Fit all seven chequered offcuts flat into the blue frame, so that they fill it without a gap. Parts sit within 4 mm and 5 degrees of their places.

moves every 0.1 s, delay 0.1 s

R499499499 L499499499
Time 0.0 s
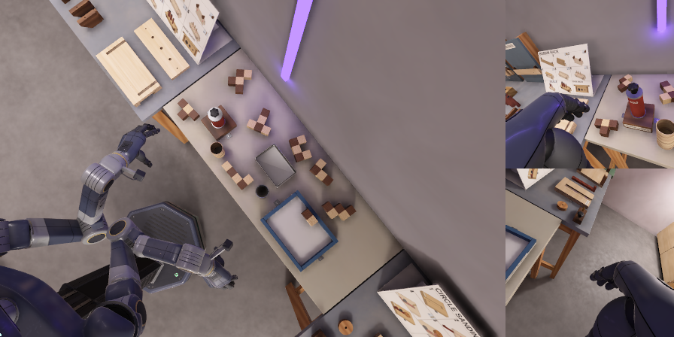C585 R475793192504599516551512415096t515488623i521606624m504606625r487607622l472604602e393781217 L415777290527596503481509402096t515512623i521394624m504394625r487393622l472396602e363789224

hold
Li501500500r500511501l500502501
Li502500500m501500500r500542494l502524507
Li502500500m502500500r502563467l506554496
Lr503549448l507560468
Ll505536455
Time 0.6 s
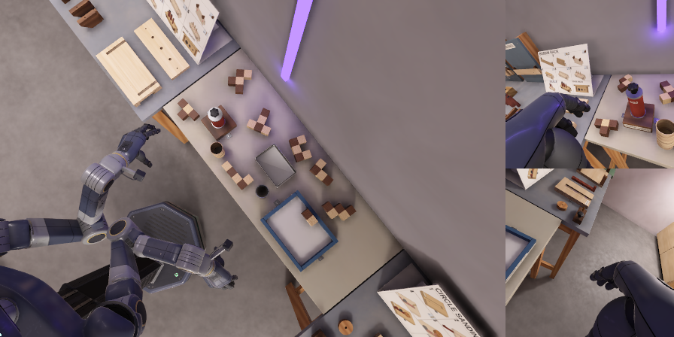C585 R475793192504599516551512415096t515488623i521606624m504606625r487607622l472604602e394781217 L415777290527596503481509402096t515512623i523395624m505394625r489452600l476440605e363789224

Ll501509466
Ll500499485
Lr500499495
Ll500500497 B501497499
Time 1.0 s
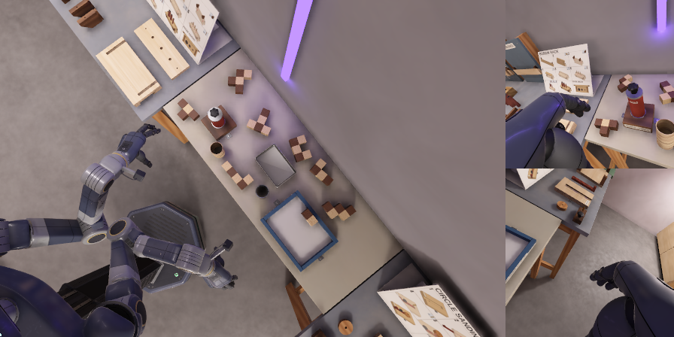C585 R475793192504599516551512415096t515488623i521606624m504606625r487607622l472604602e394781217 L415777290527596503481509402096t515512623i523394624m506394625r490461570l479461561e363789224

Lr500500498 B504489498
L500500499r500500499 B508479496
B512468494
B515458492
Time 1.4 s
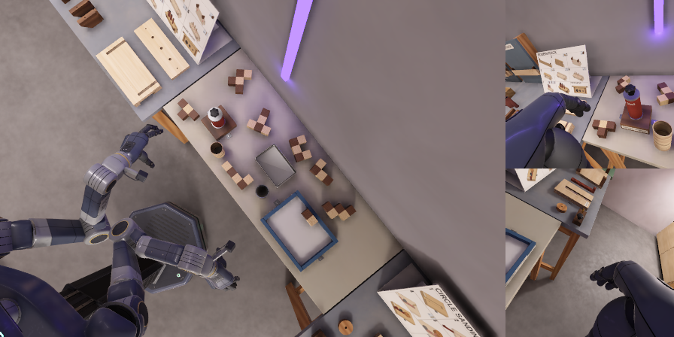C585 R478792191505599516551511414096t515488623i521606624m504606625r487607622l472604602e399781216 L419777290528596503481509402096t515512623i523394624m506394625r490460566l478461559e368789223

B518451491
R502501498 B520445490
B521441489
B522439489
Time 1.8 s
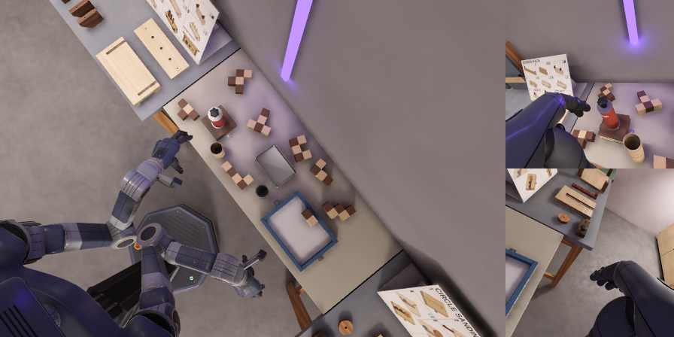C585 R505793183505599516548511413096t515488623i521606624m504606625r487607622l472604602e428781210 L449778283527596502478509403096t515512623i523394624m506394625r490460566l478461559e398789217

B522439489
B521441489
B520445490
B518451491
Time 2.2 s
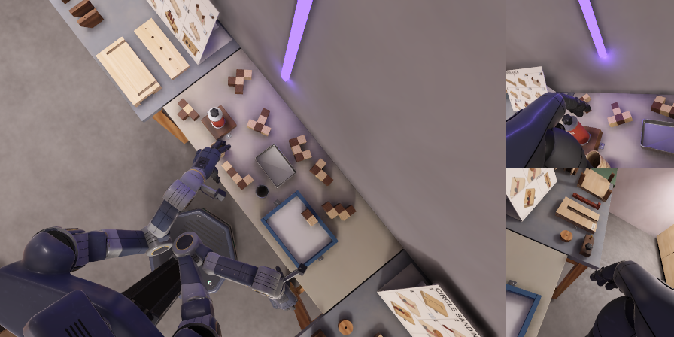C585 R533793173505599516545512411096t515488623i521606624m504606625r487607622l472604602e456781203 L481778275527596501474509404096t515512623i523394624m506394625r490460566l478461559e426789211

B515458492
B512467494
B508477496
B504488498
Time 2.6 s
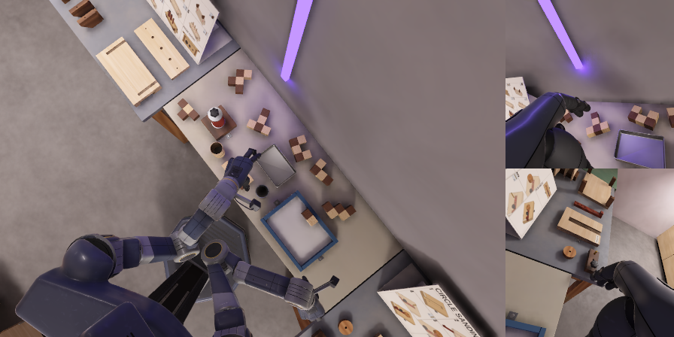C585 R551793165505599516543512410096t515488623i521606624m504606625r487607622l472604602e472781198 L501778269527596501472509404096t515512623i523394624m506394625r490460566l478461559e442789207

hold
hold
hold
hold
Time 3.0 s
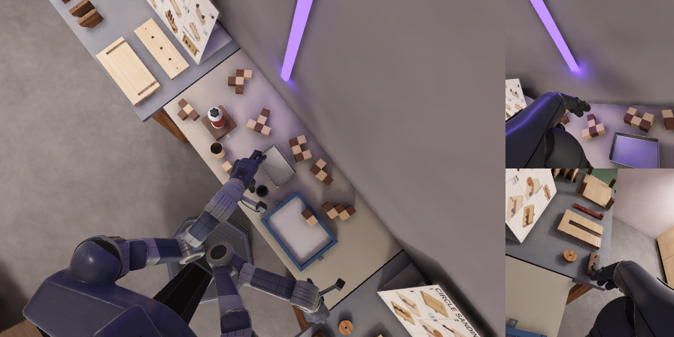C585 R551793165506599515543511410096t515488623i521606624m504606625r487607622l472604602e473781198 L501777269527596501472509404096t515512623i523394624m506394625r490460566l478461559e443789207

hold
hold
hold
hold
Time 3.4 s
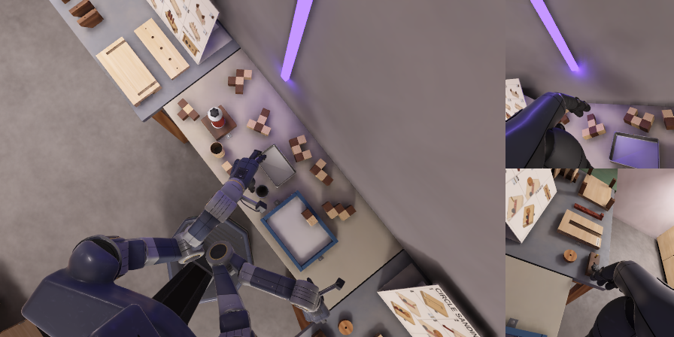C585 R552793165506599515543512410096t515488623i521606624m504606625r487607622l472604602e473781198 L502778268527596501472509404096t515512623i523394624m506394625r490460566l478461559e443789207

hold
R498501500 L498501500
R499507500e500507500 L499507499e500507500
R500514499e501514501 L500514499e501514500
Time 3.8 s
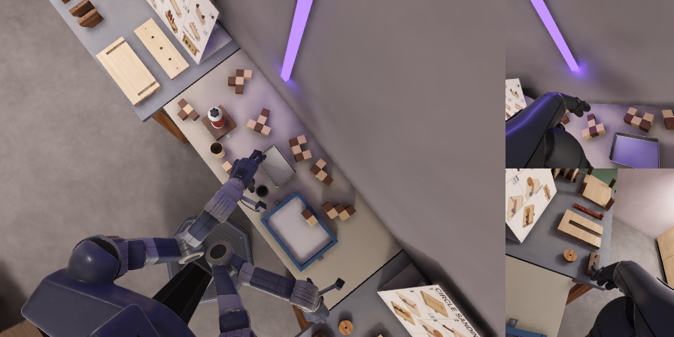C585 R552793165506599516543512410096t515488623i521606624m504606625r487607622l472604602e473782198 L502778269527596501472509404096t515512623i523394624m506394625r490460566l478461559e443790207

R500520499e500520500 L499520499e500520500
R499524499e498523497 L499524500e497522500
R498524499e498523497 L499525500e497523500
R498521500e499521500 L499521499e500521500
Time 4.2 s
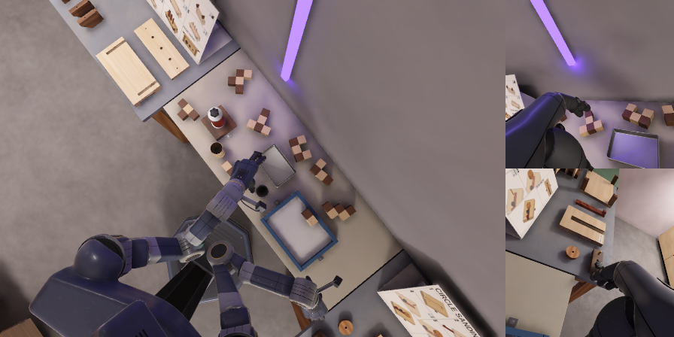C585 R552803165506599515543511410096t515488623i521606624m504606625r487607622l472604602e473792197 L502788268527596501472509404096t515512623i523394624m506394625r490460566l478461559e442800207

R499521500e500521500 L498520499e500521500
R499520499e501520501 L499519500e501520501
R499520499e501520501 L499520500e501520501
R499519500e501520501 L499520499e501520500
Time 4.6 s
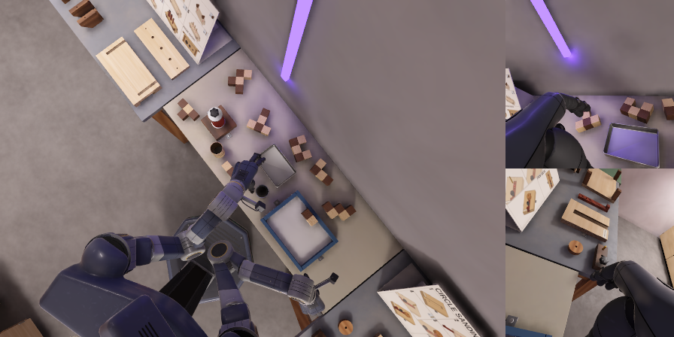C585 R552812165506599516543512410096t515488623i521606624m504606625r487607622l472604602e472801197 L502797269527596501472509404096t515512623i523394624m506394625r490460566l478461559e442809207

R499519500e501521500 L499520499e501520500
R499519499e501520501 L499519499e501520501
R499517499e502519503 L499516500e503518501
R499510499e504514504 L499509500e505513501
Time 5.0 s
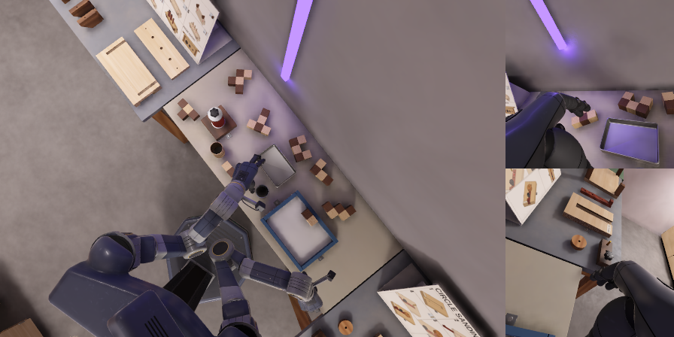C585 R552820165506599515543512410096t515488623i521606624m504606625r487607622l472604602e473808197 L502805268527596501472509404096t515512623i523394624m506394625r490460566l478461559e442816207

Re503506503
L499500499
hold
hold
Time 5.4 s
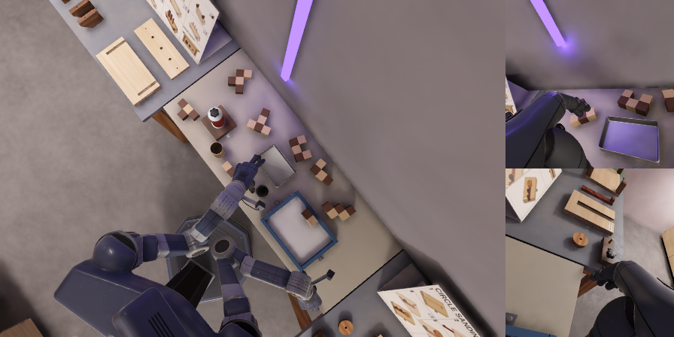C585 R552823165506599516543512410096t515488623i521606624m504606625r487607622l472604602e474811198 L502807269527596501472509404096t515512623i523394624m506394625r490460566l478461559e443819207

hold
L495506501501503506500t500494501i500510501m500507500
L491513502502507512500t500488501i500515501m500512500
L487520503504510518500t500488501i500513500m500512500
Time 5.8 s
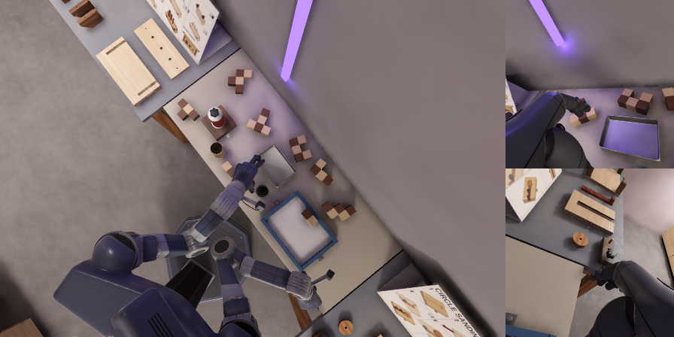C585 R552823165506599516543512410096t515488623i521606624m504606625r487607622l472604602e474811198 L501809269521598501469508405093t515508624i523402626m506398625r490460566l478461559e443819208

L484525503506512522500t500487500i501511500m500512500
L483528503508514524500t500488500i501512500m500512500
L482529503509515524500t500488500i500511500m500512500
L482530503510515524500t500495500i500505500m500510500
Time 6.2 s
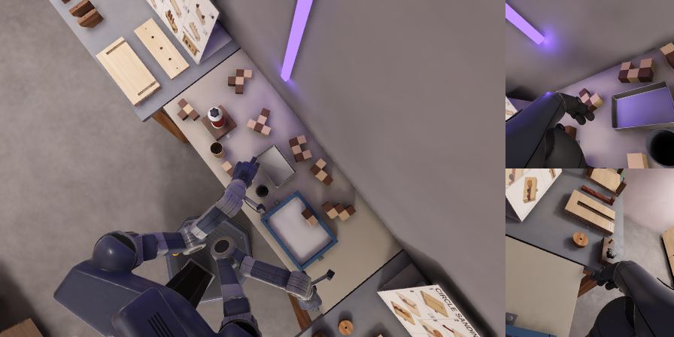C585 R552823165506599515543512410096t515488623i521606624m504606625r487607622l472604602e474811198 L493821271489599510449503414060t515492624i524418625m506415625r490460566l478461559e437823210

L482530502511514523500t500496500i500503500m500505500
L481530502513514522500t500497500m500503500
L481530502514514521500t500496500
L483530501513513519500t500497500i500502500m500503500
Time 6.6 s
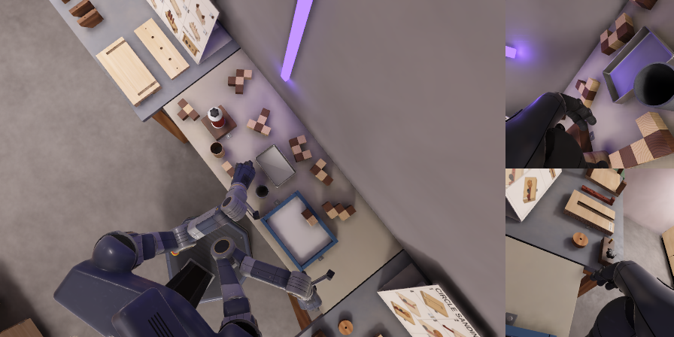C585 R552823165506599515543512410096t515488623i521606624m504606625r487607622l472604602e474811198 L485832273464589528434497425049t515486624i524422625m506422625r490460566l478461559e428827210

L485530501512511515500t501489498i499506499m500506498r500499498l501499498
L490526501508507509500t500499500i500499500m500499500r500499500l501500500
L494521500505504505500r500500501
L497512499
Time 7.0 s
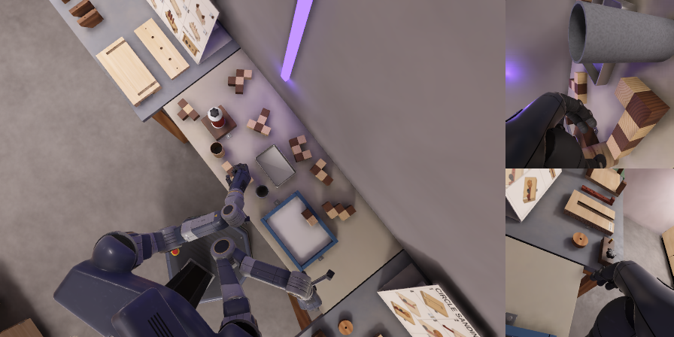C585 R552823165506599515543512410096t515488623i521606624m504606625r487607622l472604602e474811198 L479845274451572550424492436041t515480624i524425625m506425625r490459565l479461559e414831208

Li500499500
Lt500501500
hold
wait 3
L499499499
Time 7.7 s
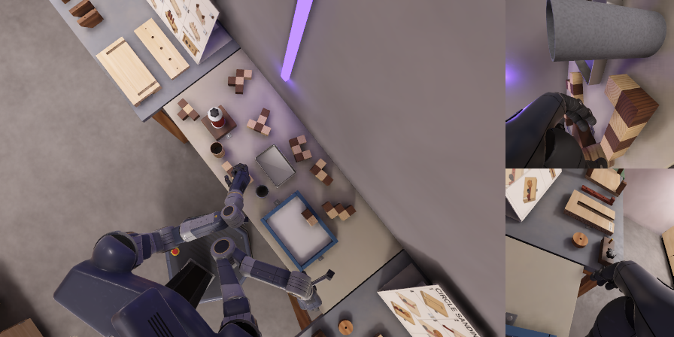C585 R552823165506599515543512410096t515488623i521606624m504606625r487607622l472604602e474811198 L478847274451570551423492437046t515483624i524423625m506422625r490460566l479461559e413831208

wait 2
L499505500
L499511500
L499517499500500501500
L499519499
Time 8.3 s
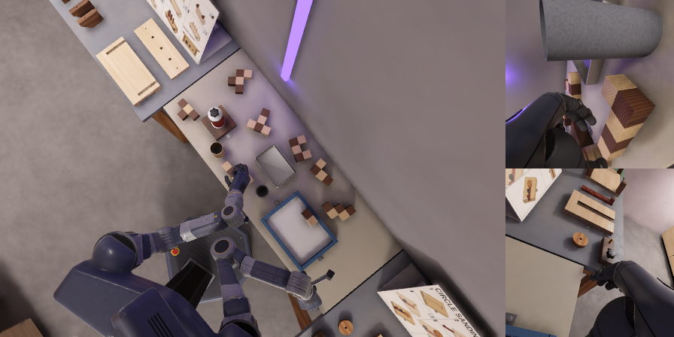C585 R552823165506599515543512410096t515488623i521606624m504606625r487607622l472604602e474811198 L478849274450570551423492436046t515483624i524423625m506422625r490460566l479461559e412831208

L499516499
L499511500
L499506500
hold
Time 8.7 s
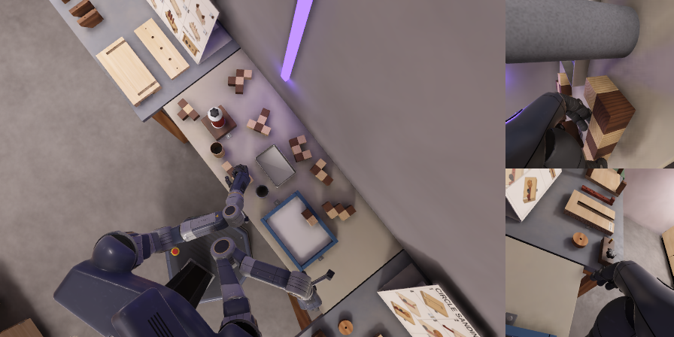C585 R552823165506599515543512410096t515488623i521606624m504606625r487607622l472604602e474811198 L478857274450570551423491437046t515483624i524423625m506422625r490460566l479461559e411831208

L500499499
Lt500496500i500504500m500504500
Lt500495500i500505500m500505500
Lt500495500i500505500m500505500
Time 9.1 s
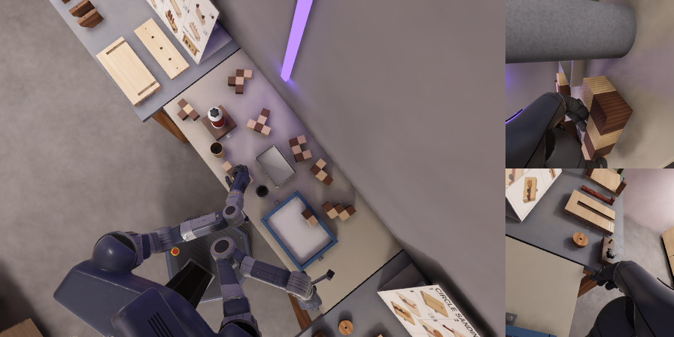C585 R552823165506599515543512410096t515488623i521606624m504606625r487607622l472604602e474811198 L478857274450570551423491437040t515481624i524426625m506426625r490460566l479461559e411831208

Lt500496500i500505500m500505500
Lt500496500i500505500m500505500
Lt500496500i500505500m501505500
Lt500501500i500499500m501505500
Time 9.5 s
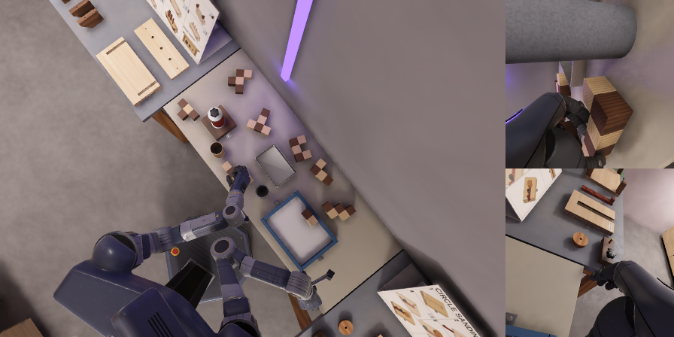C585 R552823165506599515543512410096t515488623i521606624m504606625r487607622l472604602e474811198 L478857274450570551423491437031t515477625i524430626m506431626r490460566l479461559e411831208

Lt500495499i500503499m500502499
Lt501485496i499507498m499505497r500500497l500499498
Lt502476493i499511497m499509496l500500497
Lt502475493i498512497m500511496r500500497l501500497
L499495499t502476493m500511496r500500497l501500498
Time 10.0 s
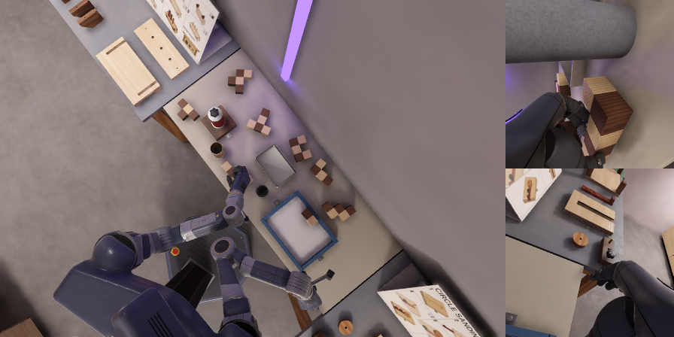C585 R552823165506599515543512410096t515488623i521606624m504606625r487607622l472604602e474811198 L478857274450570551423491437029t515475624i524431625m506432625r490460564l479461557e411831208

L500490500i498513497r500500497l501499498
L500485500r500500497l500500498
L499482499r500500497l500500498
L499482499
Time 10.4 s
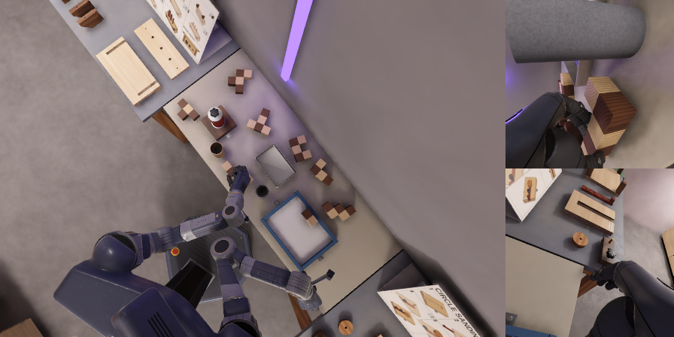C585 R552823165506599515543512410096t515488623i521606624m504606625r487607622l472604602e474811198 L478853274450570551423491437028t516475624i523431625m506432625r491460561l479460555e412831208

L499485499r500499497l500499498
L500491499
hold
L499499500r499499499l500499499
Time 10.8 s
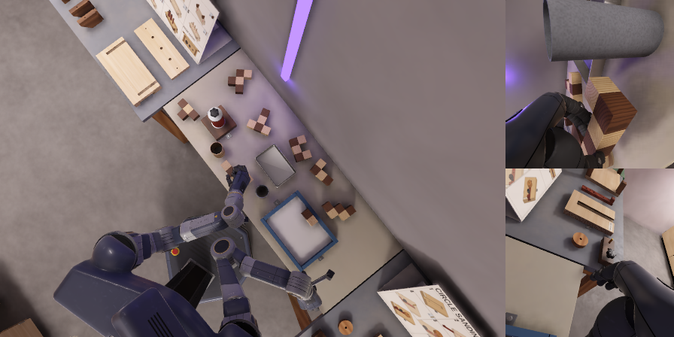C585 R552823165506599515543512410096t515488623i521606624m504606625r487607622l472604602e474811198 L478847274450570551423491437028t515475624i523432625m506432625r491459557l479460552e413831209

hold
hold
Lr500498499l500499500
L500492499
L500479499
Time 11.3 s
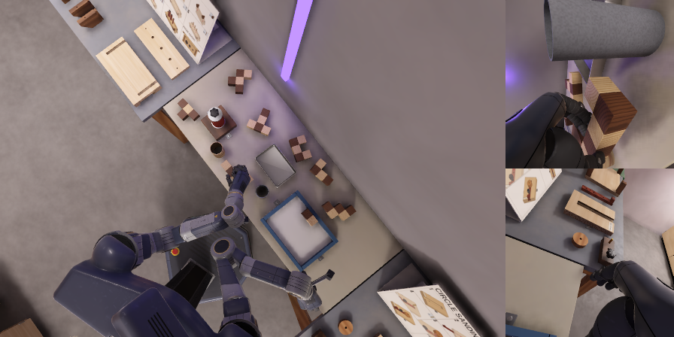C585 R552823165506599515543512410096t515488623i521606624m504606625r487607622l472604602e474811198 L478846274450570551423491436028t515475624i523432625m506432625r490457556l478458551e414831209

L502465499500501499500
L504456500500503499500e522495500
L508450500500505500500
L513449500500507500500
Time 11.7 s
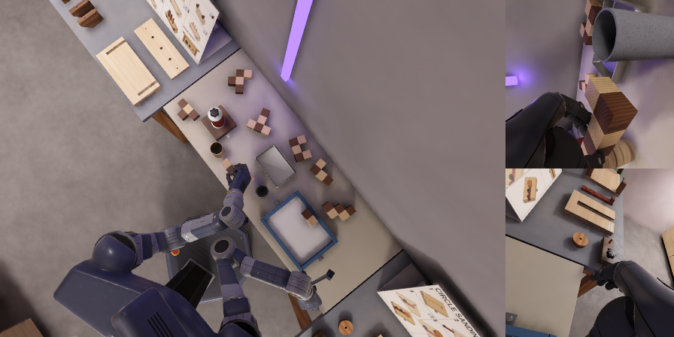C585 R552823165506599515543512410096t515488623i521606624m504606625r487607622l472604602e474811198 L480828274453570553420492440028t515475624i523432625m506432625r490457556l478458551e422829209

L519450501500511500500
L525453501499514500500
L530458500499518499500
L536464499499522499500
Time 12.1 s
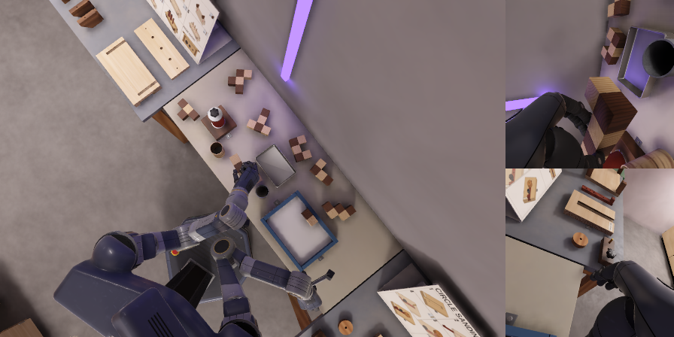C585 R552823165506599515543512410096t515488623i521606624m504606625r487607622l472604602e474811198 L492808275465571561410491458028t515475624i523432625m506432625r490457556l478458551e438822212

L539471497499525499500
L540479493499527499500
L538487487499529499500e514489503
L535493481499530499500e508493507
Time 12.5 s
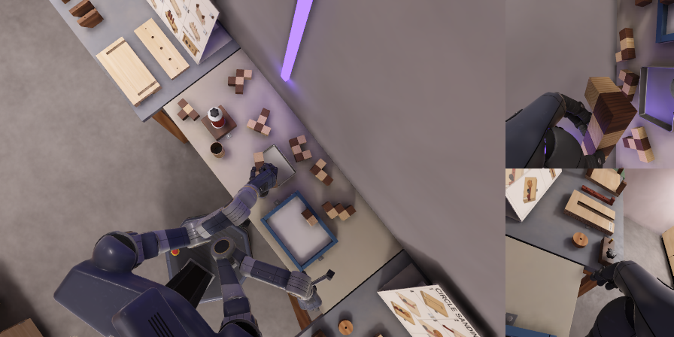C585 R552823165506599515543512410096t515488623i521606624m504606625r487607622l472604602e474811198 L510799273491572568400491497028t515475624i523432625m506432625r490457556l478458551e447816215

L531498474498530499500e501498511
L525504468498529500500
L520510463498529500500
L516517458498528500500
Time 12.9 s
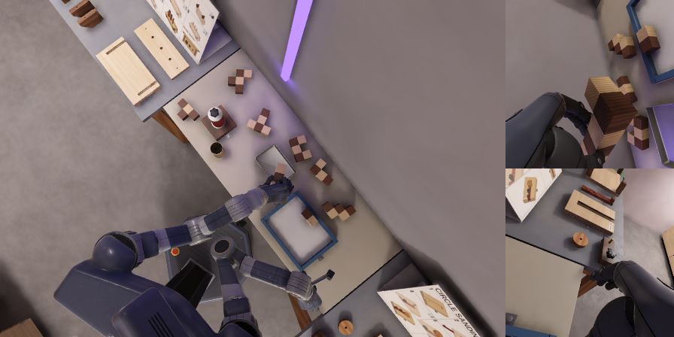C585 R552823165506599515543512410096t515488623i521606624m504606625r487607622l472604602e474811198 L522799262518574565407491535028t515475624i523432625m506432625r490457556l478458551e447815218

L512525457498526500500
L509532459499523500500
L506538465499519500500
L504543471499516501500
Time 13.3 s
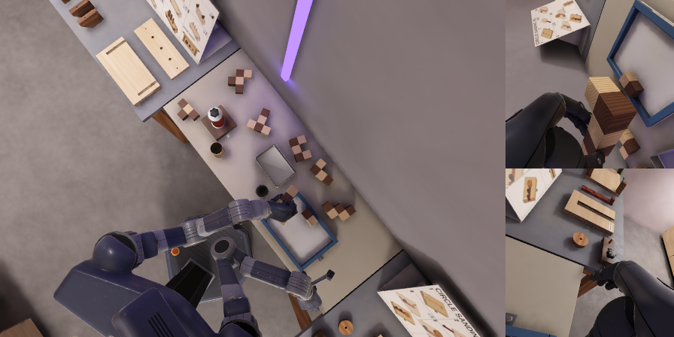C585 R552823165506599516543512410096t515488623i521606624m504606625r487607622l472604602e474811198 L529811244540574554426492566028t515475624i523432625m506432625r490457556l478458551e441820216

L502547477499512501500
L501549483499509500500
L501547488499506500500
L500541493499503500500
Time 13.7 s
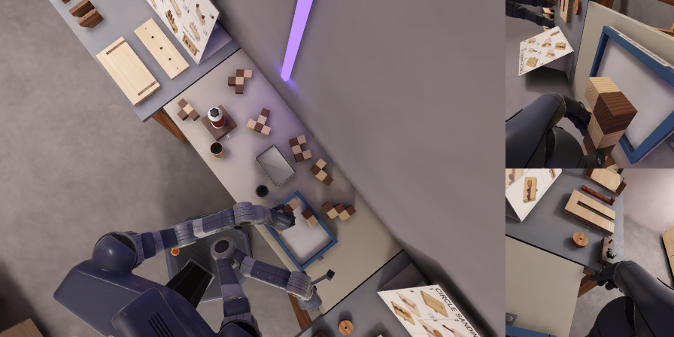C585 R552823165506599515543512410096t515488623i521606624m504606625r487607622l472604602e474811198 L531832235547576545438492578028t515475624i523432625m506432625r490457556l478458551e431826213

L499534496
L499528498500501500500
L499518499
L498507499
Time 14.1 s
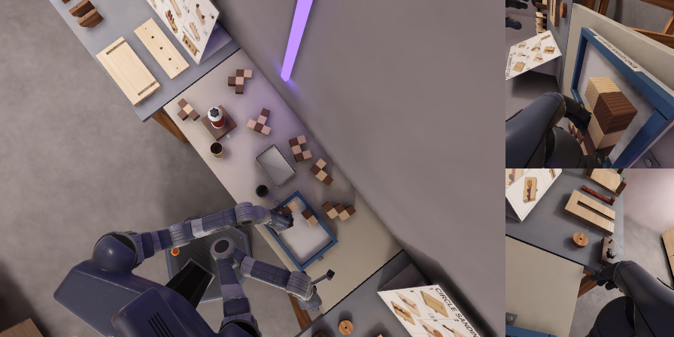C585 R552823165506599515543512410096t515488623i521606624m504606625r487607622l472604602e474811198 L531847233548576544440492579028t515475624i523432625m506432625r490457556l478458551e424828212

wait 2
L499499500
L499500500
L499502500499500499500
L499504499
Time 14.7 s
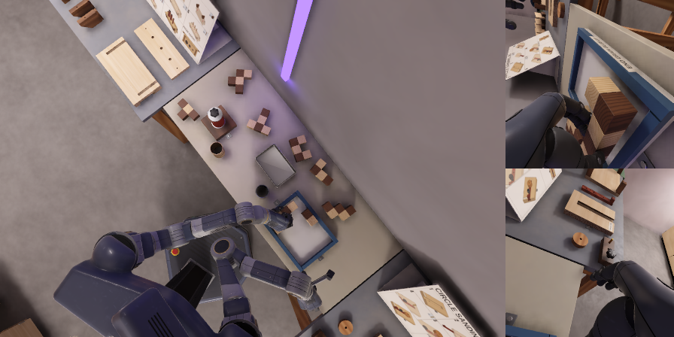C585 R552823165506599515543512410096t515488623i521606624m504606625r487607622l472604602e474811198 L531848233548576544440492579028t515475624i523432625m506432625r490457556l478458551e423828212

L499507499
L498509499
L497509500
L496507500
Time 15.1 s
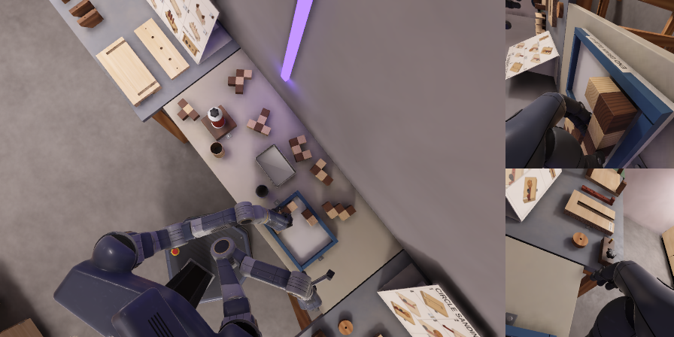C585 R552823165506599515543512410096t515488623i521606624m504606625r487607622l472604602e474811198 L531851233549576543440493580028t515475624i523432625m506432625r490457556l478458551e422829212

L495505500
L496502500
hold
hold
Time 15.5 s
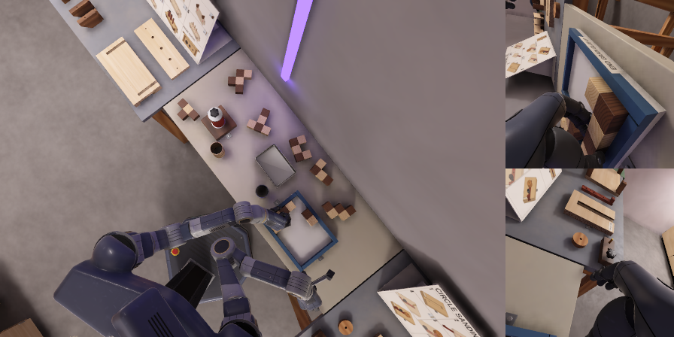C585 R552823165506599515543512410096t515488623i521606624m504606625r487607622l472604602e474811198 L529853233549576543440493580028t515475624i523432625m506432625r490457556l478458551e420829212

Lt501482495i500509498m499508498
Lt500494498i500503499m500503499
Lt500501500i500499500m500499500
Lt500502500i499498500m500498500
Lt500503500i499497500m500497500
L499500500t500503500i500496500m500497500
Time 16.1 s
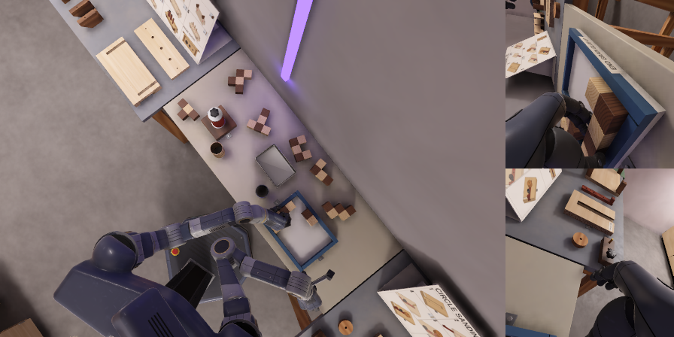C585 R552823165506599515543512410096t515488623i521606624m504606625r487607622l472604602e474811198 L529853233549576543440493580033t515477624i523429626m506430625r490457556l478458551e420829212

Li500497500
Lm500498500r500502504l501502503
R501500499500500499500 L499497499r500501503l500501503
R510501496502499495500 L499487499m500499500r500502506l500502505e505499497
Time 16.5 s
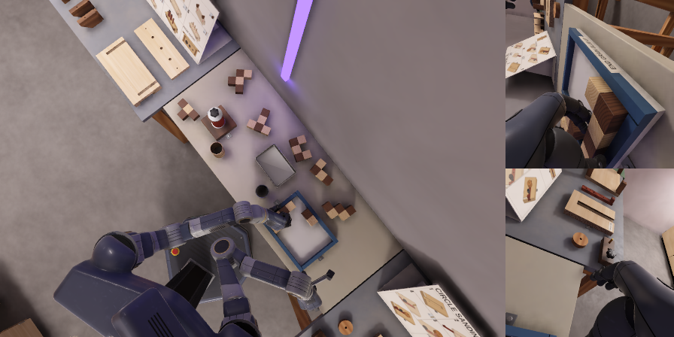C585 R552823165506599516543511410096t515488623i521606624m504606625r487607622l472604602e474811198 L529853233549576543440493580038t515480624i523426626m506427625r490458558l479459553e420829212

R520502491504497490500 L498476500500499500500t500504500i501497500m500496500r500501504l500501503
R532504486506496484500 L488469500498493503500r500500504
R541505484508495480500 L477467501495486506500r500500502l500500502
R545506482509494478500 L466477502492480507500i500499500r500500502
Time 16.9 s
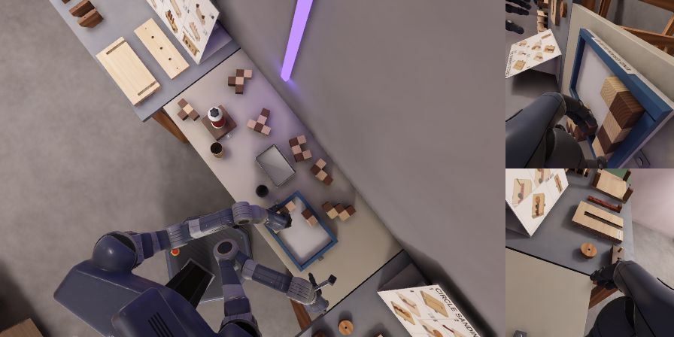C585 R564824161522595523549510413096t515488623i521606624m504606625r487607622l472604602e477816193 L526843234544578545434493575045t515483624i524423626m506423625r490459563l478460557e422829211

R547506482510494477500 L459490504491475508500r500500502
R548506482511494477500 L456498505490473508500r500500502l501500501
R547506481511495477500 L455500507488473508500r500501501l501500501
R542505482510496479500 L456500508487473506500
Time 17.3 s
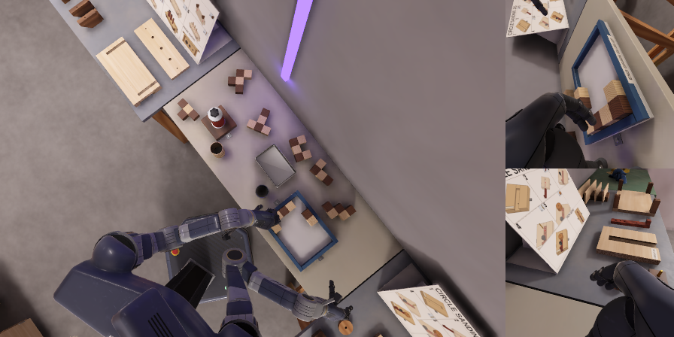C585 R586827155547578540559505420096t515488623i521606624m504606625r487607622l472604602e483824182 L508839235518588544412494548046t515484624i524423626m506423625r490459566l478461559e414831209

R536504485509496482500 L457500509487473505500
R528504488507497487500 L457501511487473504500
R520503491505498490500 L457501514487473503500
R510501496503499494500 L458501516487473501500
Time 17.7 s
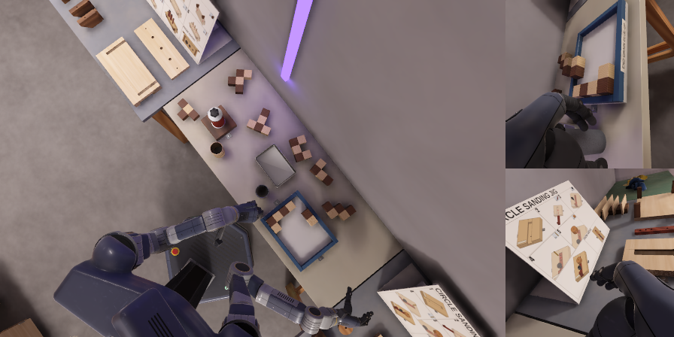C585 R601828149561561552564501423096t515488623i521606624m504606625r487607622l472604602e486828170 L489839239498596528401494511046t515484624i524423626m506423625r490460566l479460559e405832207

L460501517486473500500
L461501519487473498500
L462501521487474497500
L463501523488474496500
